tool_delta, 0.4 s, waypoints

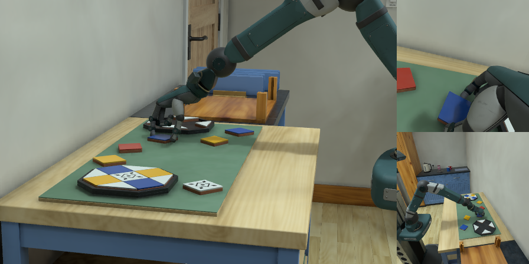R -83 383 1644, -22 93 -28, -80 0 60, 33, tips 14 14 125, 15 80 126, 6 44 71. Camera 408, 0 22 97, 100 -2 0

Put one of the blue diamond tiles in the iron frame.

R499499500489527522496t500502500i500498500m500500500
